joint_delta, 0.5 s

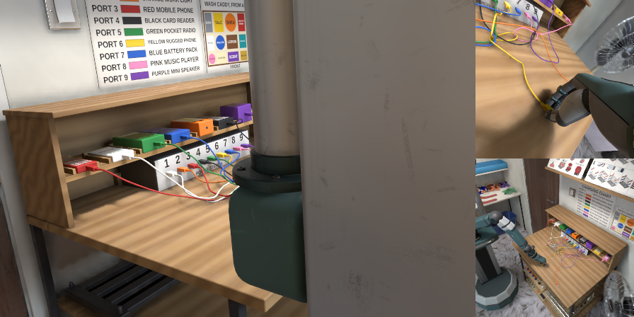R joints -38 57 93 -9 9, 550 410 795, -2 10 -99, 86 51 3, 5, tips 15 34 124, 24 55 126, 6 54 125. Torso joints 645. Base. Camera -325 8 1117, 75 61 -25, 61 -79 -8

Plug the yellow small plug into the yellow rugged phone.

R522516453532501495t502514495i499492497m500493497 B500500500
